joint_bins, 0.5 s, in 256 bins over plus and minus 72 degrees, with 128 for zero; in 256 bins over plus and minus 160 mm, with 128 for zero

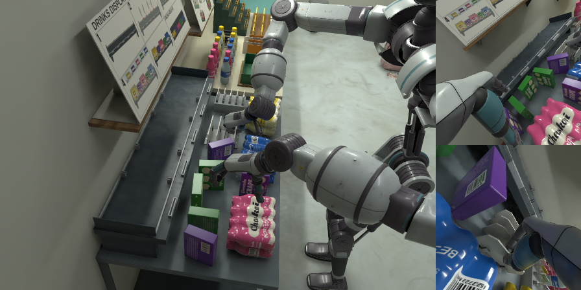R joints 98 29 -124 108 35 -87 90, 612 -148 79, -6 -50 -87, 100 -3 -5, 0, tips 22 49 153, 30 67 154, 6 68 154. L joints 58 88 -53 123 70 -48 21, 562 407 308, 1 1 -100, -94 35 0, 119, tips 21 14 152, 30 -130 154, 6 -130 154. Torso joints 535. Base. Camera 562 1095 1089, 8 -74 -67, -99 -15 5

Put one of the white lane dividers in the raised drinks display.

130 129 129 130 129 126 127 0 128 128 128 128 128 128 128 127 128 128 128 128 128 128 128 128 255 128 128 128 128 128 128 128 128 128 128 128 128 128
